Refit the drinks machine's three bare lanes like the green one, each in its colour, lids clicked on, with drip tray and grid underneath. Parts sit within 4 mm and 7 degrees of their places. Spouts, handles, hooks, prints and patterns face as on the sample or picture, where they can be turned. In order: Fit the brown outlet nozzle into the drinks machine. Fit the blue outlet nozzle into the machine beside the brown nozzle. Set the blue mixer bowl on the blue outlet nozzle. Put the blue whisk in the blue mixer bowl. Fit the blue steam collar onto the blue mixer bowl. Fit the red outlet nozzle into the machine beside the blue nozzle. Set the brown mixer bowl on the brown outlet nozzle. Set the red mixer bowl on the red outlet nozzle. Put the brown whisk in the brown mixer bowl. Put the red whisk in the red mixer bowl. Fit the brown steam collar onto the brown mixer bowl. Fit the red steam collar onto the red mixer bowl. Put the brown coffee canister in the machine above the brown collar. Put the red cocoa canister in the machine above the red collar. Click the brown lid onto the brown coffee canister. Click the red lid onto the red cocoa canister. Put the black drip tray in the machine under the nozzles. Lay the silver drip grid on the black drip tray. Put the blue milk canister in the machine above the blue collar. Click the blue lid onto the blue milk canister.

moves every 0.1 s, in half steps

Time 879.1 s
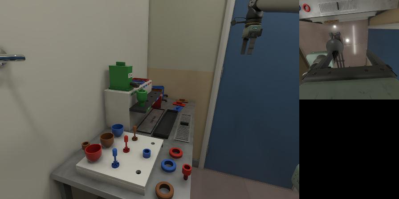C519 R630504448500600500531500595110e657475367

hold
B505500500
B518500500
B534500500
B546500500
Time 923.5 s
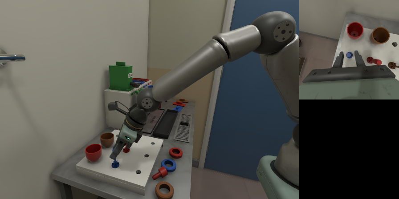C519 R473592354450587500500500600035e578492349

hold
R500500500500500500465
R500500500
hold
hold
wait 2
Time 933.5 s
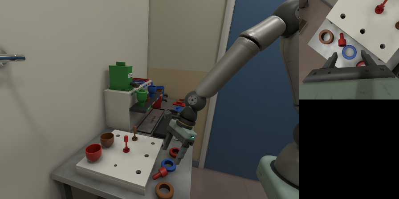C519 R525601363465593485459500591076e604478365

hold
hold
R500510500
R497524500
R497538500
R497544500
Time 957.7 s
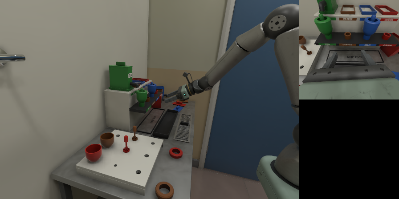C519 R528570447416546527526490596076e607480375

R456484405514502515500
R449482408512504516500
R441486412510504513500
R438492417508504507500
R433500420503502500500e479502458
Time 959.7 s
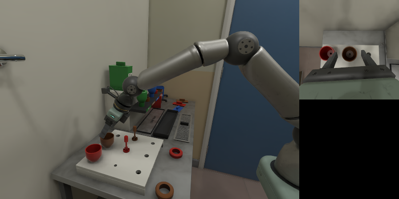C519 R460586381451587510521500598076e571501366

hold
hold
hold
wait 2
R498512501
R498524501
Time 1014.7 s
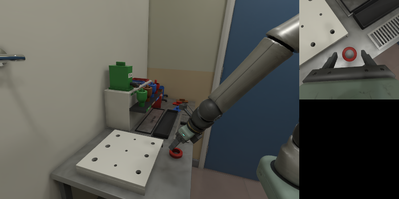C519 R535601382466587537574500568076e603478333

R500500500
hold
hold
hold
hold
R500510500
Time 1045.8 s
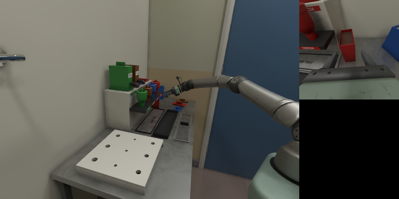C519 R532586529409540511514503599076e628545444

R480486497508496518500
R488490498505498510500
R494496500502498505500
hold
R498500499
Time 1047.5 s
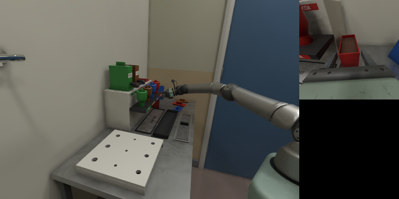C519 R520590529406531513513500599076e619556444

hold
hold
R500500500500500500460
R500500500500500500460
R500500500500500500460
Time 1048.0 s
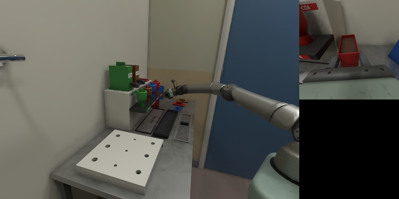C519 R520590529406531513513500599056e619556444

R500500500500500500490
R500500500500500500490
R500500500500500500490
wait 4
R500486500
R504470500
R525448503500502496500
R549436506498504489500
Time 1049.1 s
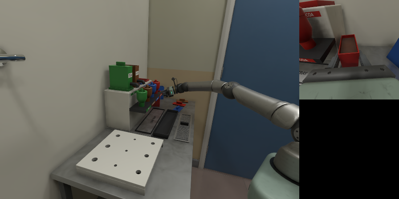C519 R522585529407534513514500599056e621551444

R570430508498506484500
R581434508496508481500
R585436507495508479500
R585436503495506479500
R583440485495502479500
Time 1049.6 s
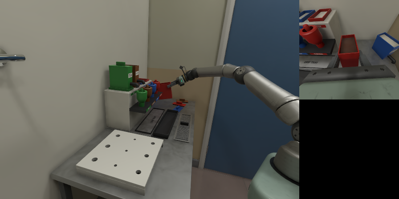C519 R543567531416552517520501598056e631528439

R580446464495496481500
R562460434491484484500e531430465
R542478409489474489500
R520494392489470496500
R505506386489466500500
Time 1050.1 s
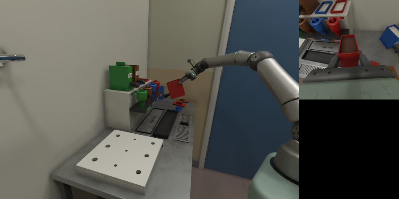C519 R558559515423564503508506599056e640510430

R495514385490464503500
R491516383490464503500
R491514383489464502500
R491514383488464504500
R495516385488464504500
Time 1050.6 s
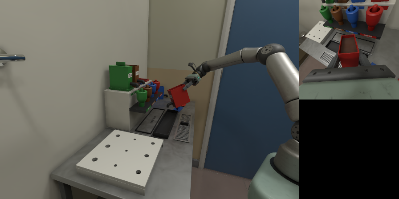C519 R557564480428562469473517595056e645503424

R495514385488464504500
R493516384488464504500
R494516386488464504500
R494514386489464502500
R497512385489464502500
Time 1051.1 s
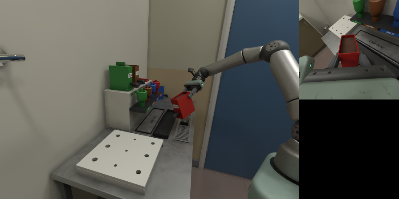C519 R557568453440557444447525581056e645500421

R497514385488464504500
R498514388488464504500
R494516388489466506500
R490518391490468509500
R484524397491468513500
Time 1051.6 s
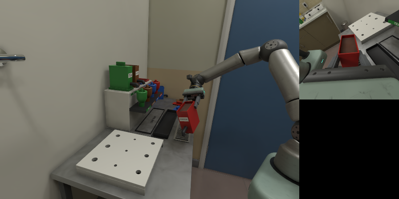C519 R556572422460549422423529557056e642500421

R476530401490470520500
R469534409493476525500
R464536420495480530500
R463534434495484530500
R466530448496488528500
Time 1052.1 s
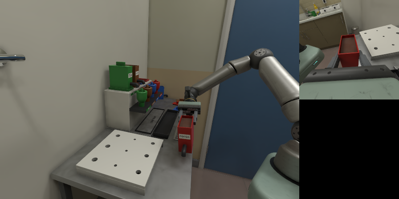C519 R547583395471536411407510534056e636510430

R475522465496492522500
R485514479497496514500
R490504492
R496498499499500502500
R499498502
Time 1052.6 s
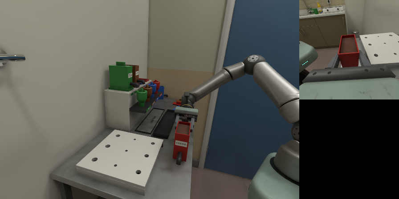C519 R543586390471532410405500530056e634516433

R502498501497500501500
hold
hold
hold
R500506500
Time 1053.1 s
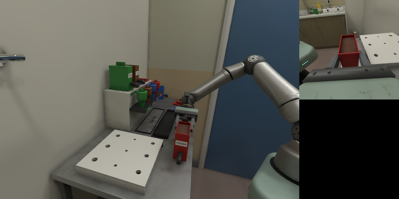C519 R543586390471531410405500530056e634516433

R500514500
R500518500500500500500
R500516500
R500508500
hold
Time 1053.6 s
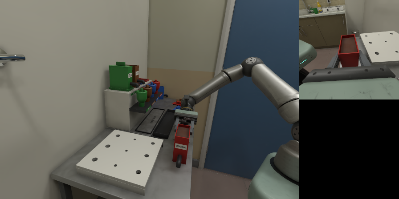C519 R543590390471531409405500530056e633519435

R500502500501500498500
hold
hold
R500502500503500499520
hold
hold
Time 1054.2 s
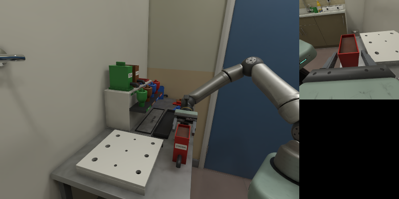C519 R543590390471532410405500530076e633519435

hold
hold
hold
R503490510
R507478520
R507464533499504497500
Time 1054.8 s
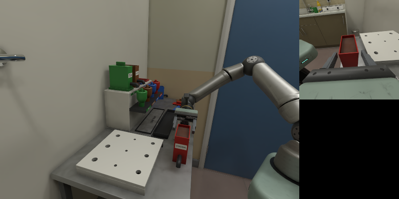C519 R543588392471532410405500530076e634517434

R505454538498508493500
R496454533499516485500e511458472
R487462523497522480500e506454468
R482470514498526478500
R482474514499528476500
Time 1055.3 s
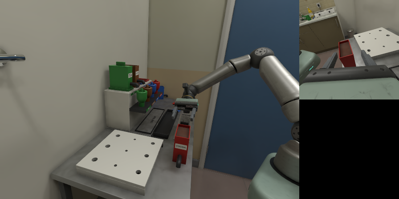C519 R542578399463535414411512543076e636507427

R480474512497528473500
R480476514497528475500
R480476512499528476500
R480476512499528476500
R480476512499528476500
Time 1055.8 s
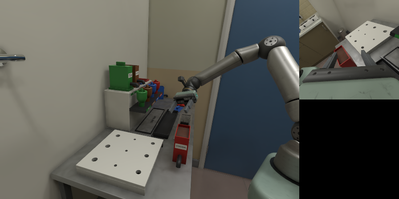C519 R536570403450545426433534566076e636495416

R482474514497528473500
R482474512497528473500
R480476512499528476500
R482476514499528476500
R482476514499528476500
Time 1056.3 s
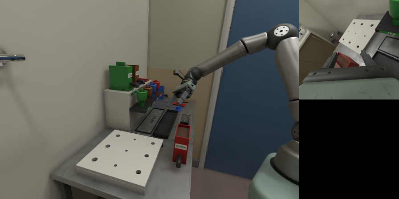C519 R531563407444557440464549579076e633486404

R482476512499526476500
R482476512499526476500
R483476511499528476500
R483476511499528474500
R484478507499528474500
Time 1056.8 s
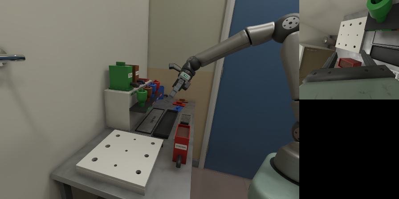C519 R526557410446570453498554584076e629480393

R484480507501528475500
R485480505503528475500
R484480502503528475500
R485480499503528475500
R486482497505528476500
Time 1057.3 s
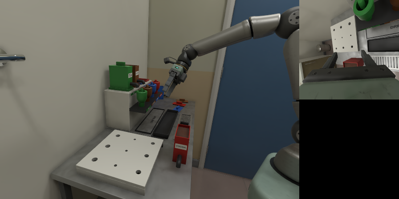C519 R522551411453583468532549581076e624477384

R485484494507528475500
R487486491507528475500
R485488488507528475500
R487488484509528476500
R486490480511526476500
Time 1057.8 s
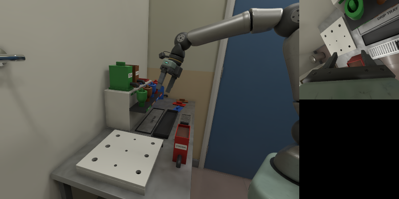C519 R518547408468594486562532571076e618477379

R487490478514526475500
R487494473514524475500
R489496468516524476500
R491496462518522475500
R489498457520520476500
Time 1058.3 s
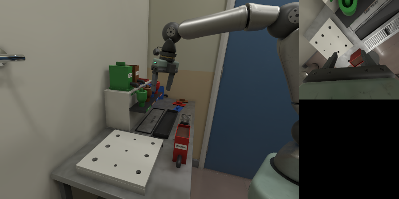C519 R515545400490599505582506557076e609479374

R488502453522520476500
R492506450522520476500
R494508448523518479500
R495510451525518480500
R499514452528520483500
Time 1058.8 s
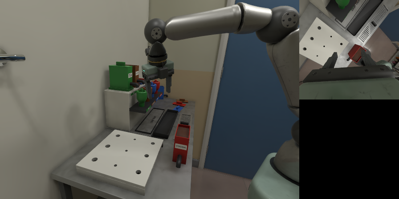C519 R513546388511596524589479542076e595484368

R500520455529520486500
R508524458530520490500
R511528459531520493500
R516530465531518497500
R518536470532518501500
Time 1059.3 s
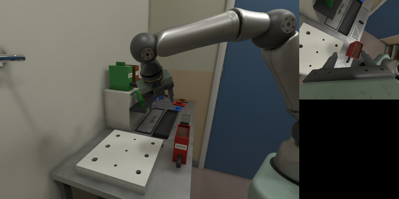C519 R515553376528584546591462515076e587488358

R524540477533518504500
R527544480533516508500
R531546486532512512500
R533546491531512514500
R534548494530512516500
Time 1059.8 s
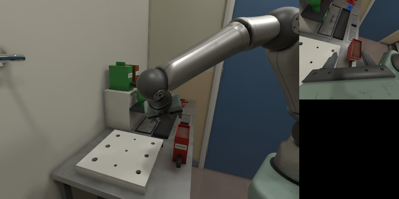C519 R523566371530567568595470488076e586489350

R534550496532510517500
R536548497532508517500
R536548497531510519500
R534546496530510518500e480516479
R530542494527508515500
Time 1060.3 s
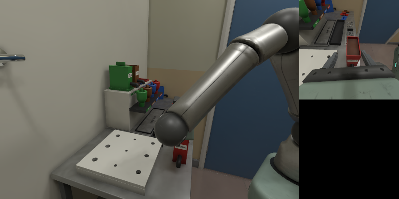C519 R533579370527549583596492473076e582491343

R523530496520506510500
R514518497510504506500
R506508500505502504500
hold
hold
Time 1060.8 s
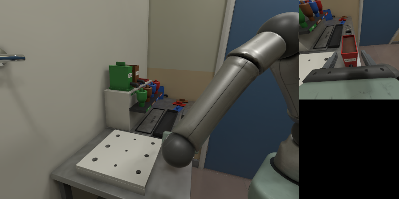C519 R536584369527542587595500470076e579494340

hold
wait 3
R503506508
R506514517500498500500
R509522527500496500500
R509526531
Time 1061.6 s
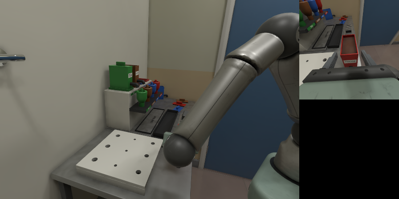C519 R537586373526542587596500471076e579494341

R508522529
R507516522
R505508510
hold
R500500500
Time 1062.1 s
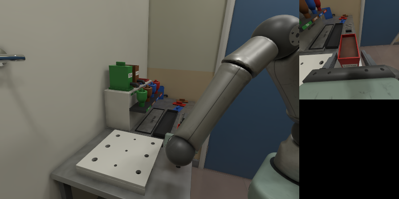C519 R539590377526542587596500472076e578495343

R500500500498500499460
R500500500498500499460
R500500500500500500460
R498500499500500500490
R498500499500498500490
R500500500500498500490
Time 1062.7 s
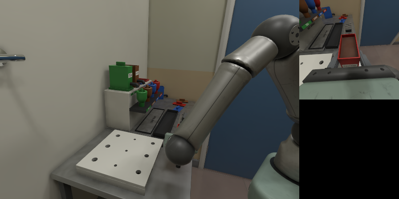C519 R539590378526543587596500472056e578495343

hold
hold
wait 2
R500486500
R499468504500498500500
R497444518495492496500
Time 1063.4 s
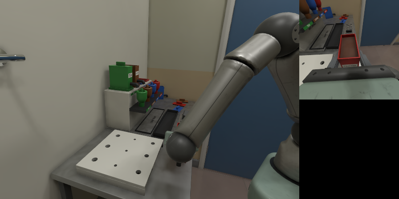C519 R539588378525543587596500472056e581493343

R493426534490484492500
R492416548487476491500
R490416554483470487500
R490418558482470486500
R491418557482470486500
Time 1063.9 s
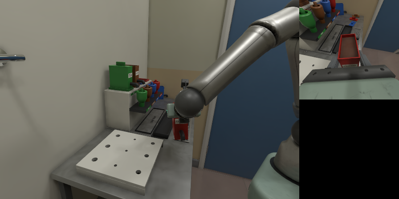C519 R536566391510555583599488496056e602479351

R489418556481470488500
R489418556481470488500
R491418557483470487500
R492418555483470487500
R490418558483468489500
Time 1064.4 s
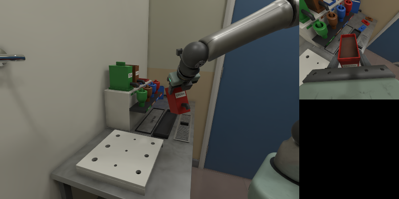C519 R534544406495569572594479528056e621472355

R489418562483468489500
R486420570486468492500
R483426577487468499500
R482434585492468505500
R480442591496470511500
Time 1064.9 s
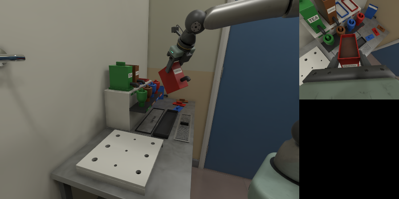C519 R530524426477579557580482557056e627471358

R476452596500472517500
R475460599502474522500
R473466603505476526500
R470474604506478528500
R468484606507480531500
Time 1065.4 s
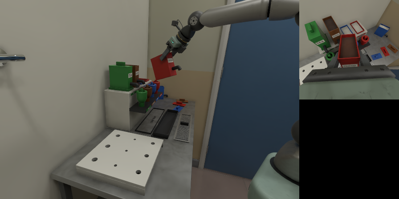C519 R522513454447570549566497575056e623473367

R464492604508480529500
R459500602509478527500
R455508600510478525500
R452518597511480521500
R448526591510480519500
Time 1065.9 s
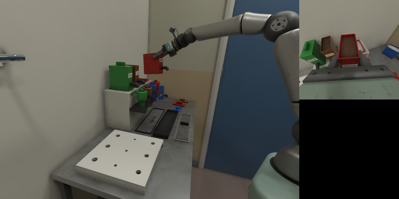C519 R512513480425552542551505586056e617482391

R443534587511480517500
R444540584511480515500
R445542575512482513500
R448540568510484512500
R460530547507488509500
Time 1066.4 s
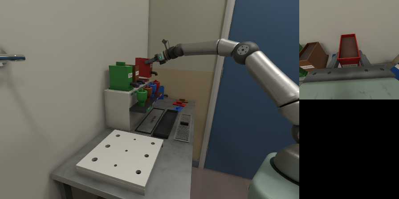C519 R497523505412536531534501594056e608506419

R475520527504492506500
R486504509
hold
R497498497501500503500
hold
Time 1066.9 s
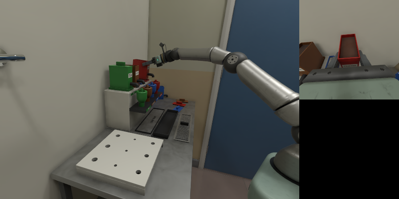C519 R493526509410533529531499595056e604514423

R501500498499500502500
hold
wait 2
R500496500
R500498500501500503500
R500504500
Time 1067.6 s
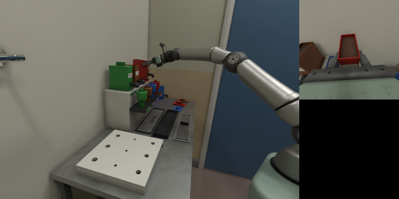C519 R493527509410533529531500595056e605514423

R501510503
R499512502501500503500
R499512502
R497508501500500500500
R496504500497500497500
